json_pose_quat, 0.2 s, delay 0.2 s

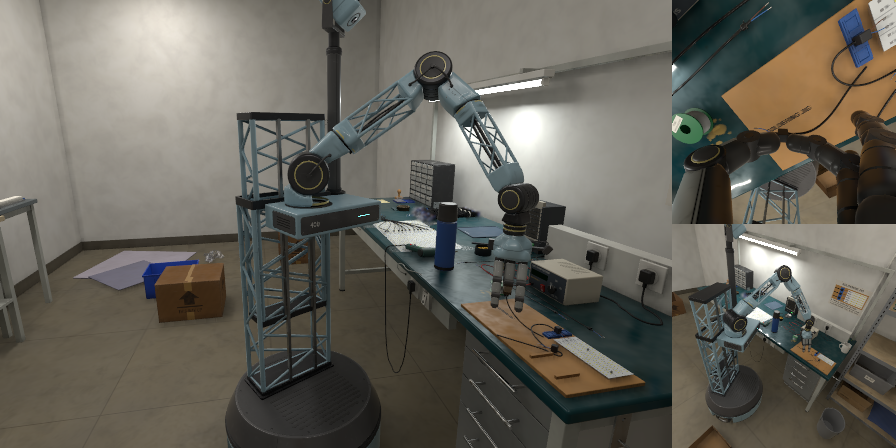R 604 336 78, -1 0 -100, 47 -88 -1, 6, tips 0 -17 159, 30 96 176, 0 13 161, -30 98 175. Base. Camera 1114 -715 548, -76 60 -25, 62 78 0
{"arm": {"position": [0.604, 0.336, 0.078], "rotation": [0.003, -0.971, -0.240, 0.003], "gripper": 0.006, "thumb": [0.000, -0.017, 0.159], "index": [0.030, 0.096, 0.176], "middle": [0.000, 0.013, 0.161], "ring": [-0.030, 0.098, 0.175]}, "base": [0.000, 0.000, 0.000]}

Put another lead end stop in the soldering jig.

{"arm": {"position": [0.630, 0.355, 0.078], "rotation": [0.004, -0.997, 0.075, 0.003], "gripper": 0.000, "thumb": [0.000, -0.007, 0.153], "index": [0.030, 0.095, 0.176], "middle": [0.000, -0.002, 0.152], "ring": [-0.030, 0.094, 0.176]}}
